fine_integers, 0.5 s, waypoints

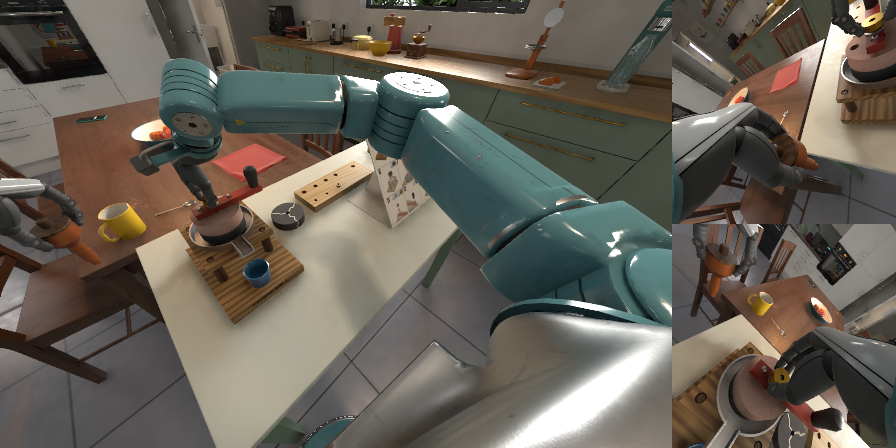R 611 -43 203, -1 0 -100, 97 23 -1, 23, tips 15 29 124, 21 66 125, 4 68 125. L 681 197 193, 0 0 -100, -82 57 0, 46, tips 16 -14 125, 21 -75 125, 4 -76 125. Base. Camera 163 -47 492, 57 -41 -71, -59 -81 0
61088,-4342,20300,-19389,-24602,180,2331,1501,2852,12398,2095,6576,12504,383,6788,12524,68097,19721,19349,14552,-27824,-14,4575,1581,-1427,12451,2091,-7452,12538,411,-7553,12511,0,0,0

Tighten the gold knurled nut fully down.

61450,-4455,20306,-29589,-10527,104,831,1687,3556,12190,2100,6238,12389,388,6554,12455,68092,19710,19364,14551,-27822,-15,3085,1581,-4127,11851,1964,-5742,12142,406,-6531,12283,0,-2,-1
